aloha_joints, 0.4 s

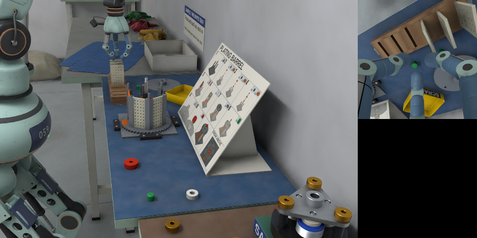R joints -54 12 121 -11 43 11, 227 318 152, 1 0 -100, 63 77 1, 22, tips 0 -19 146, 16 10 146, -16 9 147. Torso joints 260. Base. Camera 585 -1061 556, -8 90 -43, 99 10 3
[-0.936, 0.201, 2.105, -0.190, 0.748, 0.186, 0.15, 0.000, -0.019, 0.146, 0.016, 0.010, 0.146, -0.016, 0.009, 0.147, 0.260, 0.000, 0.000, 0.000]

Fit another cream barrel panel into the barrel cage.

[-0.966, 0.262, 2.092, -0.188, 0.701, 0.256, 0.15, 0.000, -0.019, 0.146, 0.016, 0.010, 0.146, -0.016, 0.010, 0.146, 0.260, 0.000, 0.000, 0.000]
